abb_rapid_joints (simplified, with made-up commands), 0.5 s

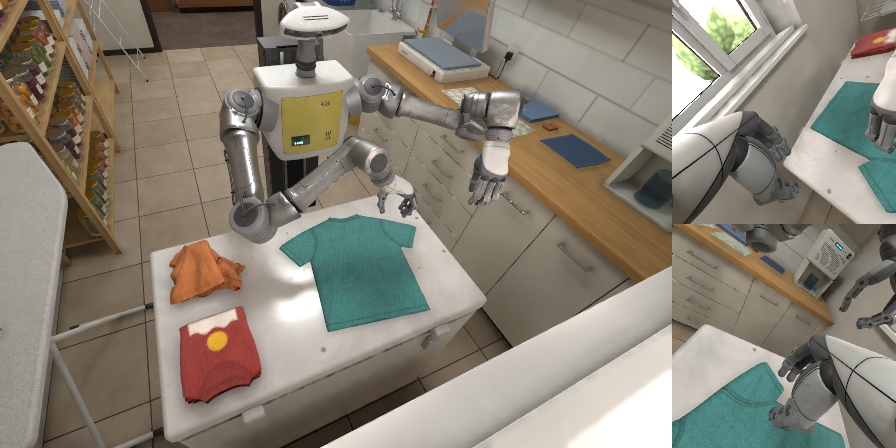R joints 69 25 -48 120 68 -83 24, 511 114 146, 0 -1 -100, 28 96 -1, 46, tips 14 20 134, 25 82 135, 6 84 135, -11 82 131. L joints 58 64 -20 115 81 -92 25, 627 280 260, 0 0 -100, -86 52 0, 36, tips 14 -24 135, 25 -77 136, 6 -76 135, -11 -77 131. Torso joints 635. Base. Camera 1039 -381 829, -58 33 -74, 41 91 9
T_ROB_R: MoveAbsJ [69.0,24.7,-48.1,119.7,68.1,-83.4,24.3], v10, fine, tool0;
T_ROB_R: g_MoveTo 46.3;
T_ROB_R: Set_thumb [13.6,20.4,133.8];
T_ROB_R: Set_index [24.7,82.1,134.7];
T_ROB_R: Set_middle [6.4,83.6,134.8];
T_ROB_R: Set_ring [-11.2,82.1,131.4];
T_ROB_L: MoveAbsJ [57.9,63.7,-19.9,115.4,80.6,-91.8,24.7], v10, fine, tool0;
T_ROB_L: g_MoveTo 36.5;
T_ROB_L: Set_thumb [14.2,-23.9,134.5];
T_ROB_L: Set_index [24.7,-76.8,135.5];
T_ROB_L: Set_middle [6.4,-76.4,135.4];
T_ROB_L: Set_ring [-11.2,-76.7,131.3];
Set_torso [635.1];
Set_base [0.0,0.0,0.0];

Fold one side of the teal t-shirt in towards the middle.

T_ROB_R: MoveAbsJ [68.9,21.2,-50.8,115.4,66.0,-80.9,21.3], v80, fine, tool0;
T_ROB_R: g_MoveTo 40.6;
T_ROB_R: Set_thumb [14.4,24.7,134.3];
T_ROB_R: Set_index [24.5,79.1,135.8];
T_ROB_R: Set_middle [6.3,80.5,135.3];
T_ROB_R: Set_ring [-11.2,80.0,131.3];
T_ROB_L: MoveAbsJ [59.8,54.9,-24.3,105.9,83.7,-87.8,3.8], v200, fine, tool0;
T_ROB_L: g_MoveTo 24.1;
T_ROB_L: Set_thumb [14.6,-27.6,134.3];
T_ROB_L: Set_index [24.7,-73.0,135.6];
T_ROB_L: Set_middle [6.3,-72.9,135.4];
T_ROB_L: Set_ring [-11.2,-74.0,131.3];
Set_base [0.0,0.1,0.0];
